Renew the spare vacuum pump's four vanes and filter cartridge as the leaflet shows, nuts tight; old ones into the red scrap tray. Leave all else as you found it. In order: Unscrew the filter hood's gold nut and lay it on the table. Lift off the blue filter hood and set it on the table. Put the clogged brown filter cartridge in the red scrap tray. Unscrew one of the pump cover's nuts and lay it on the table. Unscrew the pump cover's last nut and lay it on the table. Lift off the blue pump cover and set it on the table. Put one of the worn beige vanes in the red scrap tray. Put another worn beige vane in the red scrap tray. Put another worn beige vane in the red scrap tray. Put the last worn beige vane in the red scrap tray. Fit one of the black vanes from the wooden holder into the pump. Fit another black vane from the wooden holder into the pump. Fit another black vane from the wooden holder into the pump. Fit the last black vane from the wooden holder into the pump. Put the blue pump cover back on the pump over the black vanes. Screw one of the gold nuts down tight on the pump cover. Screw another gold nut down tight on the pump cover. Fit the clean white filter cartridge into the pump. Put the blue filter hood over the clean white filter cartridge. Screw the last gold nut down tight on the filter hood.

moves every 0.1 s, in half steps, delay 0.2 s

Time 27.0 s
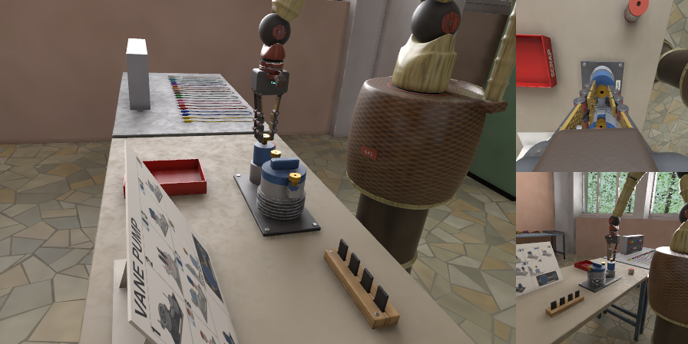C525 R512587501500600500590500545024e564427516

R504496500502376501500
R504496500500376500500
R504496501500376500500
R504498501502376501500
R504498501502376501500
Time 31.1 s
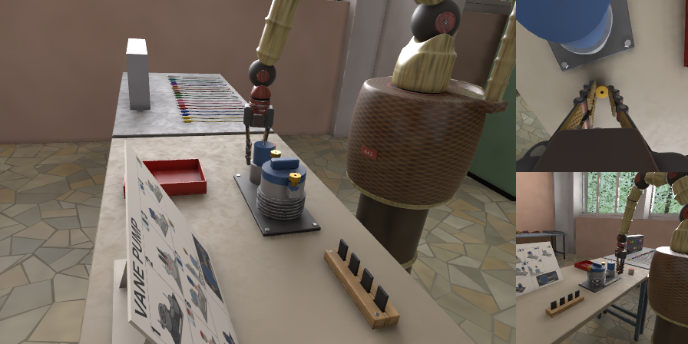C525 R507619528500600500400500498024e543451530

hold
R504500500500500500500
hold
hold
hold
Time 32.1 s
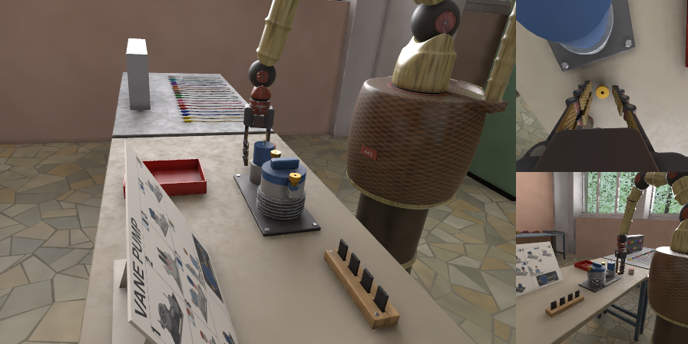C525 R507620528500600500400500499043e543452530

R504400495500540500500
R505380487500556500500
R508376479500564500500
R511390459498564499500
R516410427499564497500
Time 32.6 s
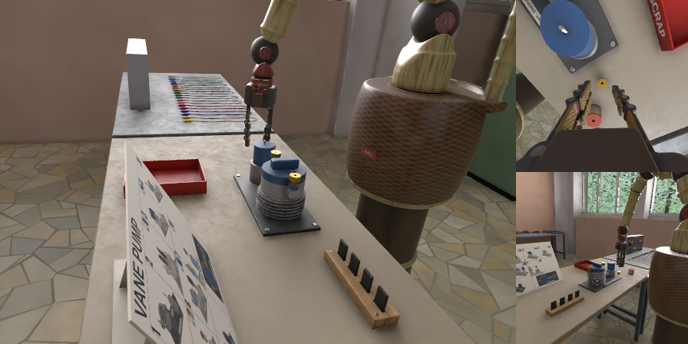C525 R507600527499600500403499525043e554436530

R519446400499564497500
R523482387499564497500
R521524407498554499500
R511562451498538499500
R506576485498522499500
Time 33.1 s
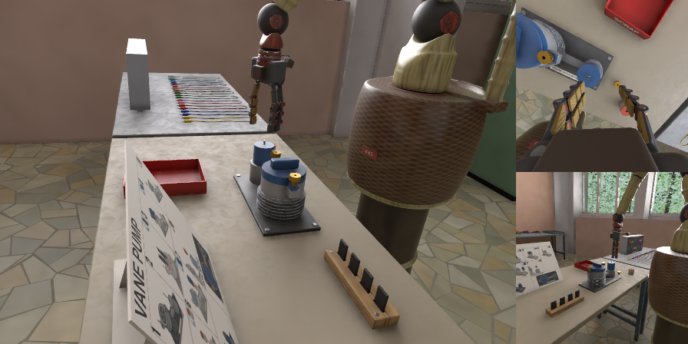C525 R511581507500600500433499575076e567424520

R502562501
R503534503497502501460
R504512501497500501460
R504500500500500500460
hold
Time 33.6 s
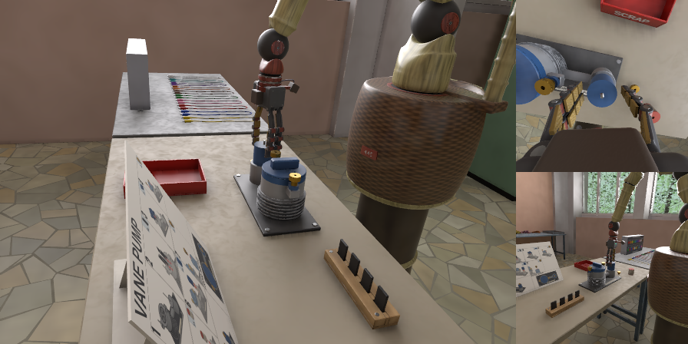C525 R512596501500600500449500586080e559433514

hold
R500498500500500500460
R500498500500500500460
R502496501500500500460
R502496501499500502490
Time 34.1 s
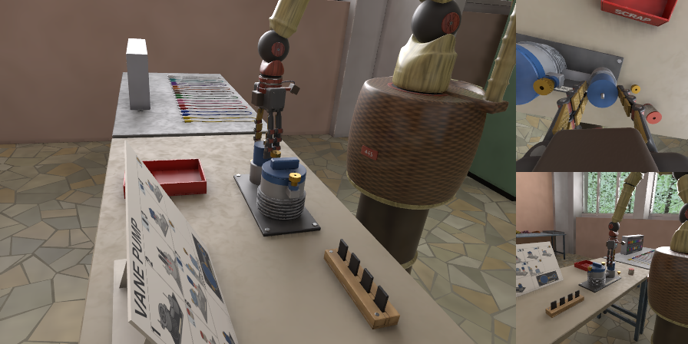C525 R512597501500600500449500586059e558434514

R502496501499500502490
R504498501500500500490
hold
hold
hold
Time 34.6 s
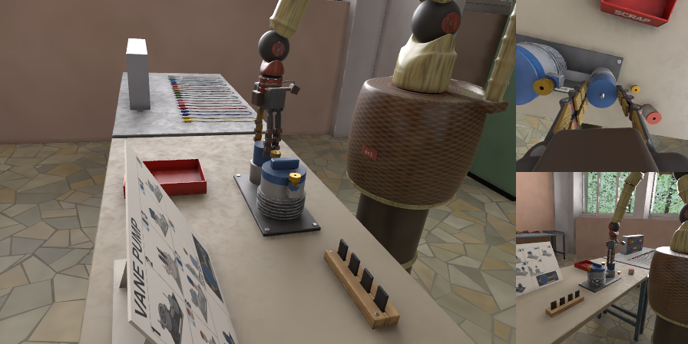C525 R512597501500600500449500586057e558434514

hold
R502474501
R502452501
R502432501
R506426502
R504418501500504500500
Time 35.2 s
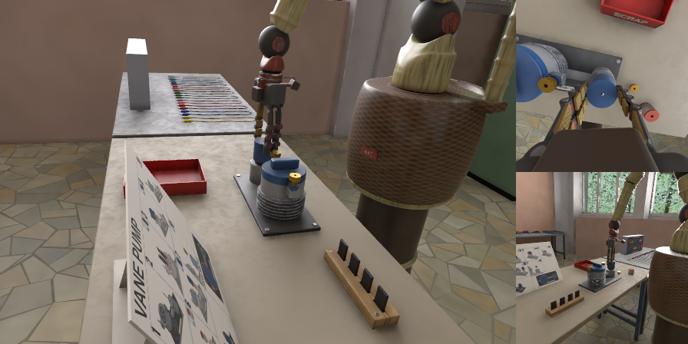C525 R512592501499600500449500586057e561430515

R507420509500512500500
R531444542500524500500
R554476577501536498500
R566514594499540497500
R561544592500542500500
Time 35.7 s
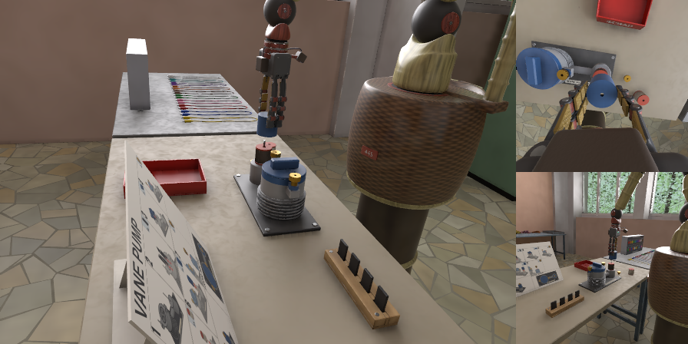C525 R515574504499600500457500590057e574418520

R549578573502542501500
R535600552503542499500
R525614535501540498500
R518614526500538500500
R513598516501528503500
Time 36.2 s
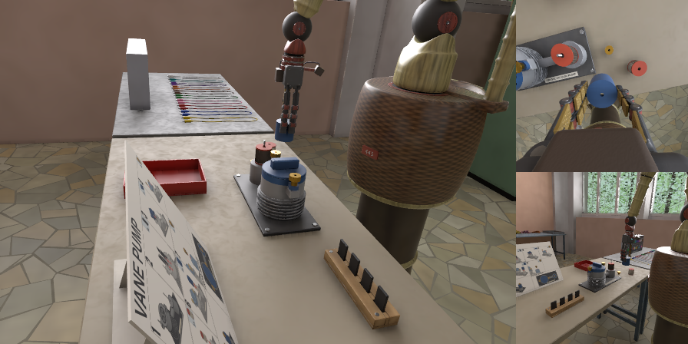C525 R529588525500600499494501600057e570423529

R509578505501516503500
R506552500
R503532499
R503514499
hold
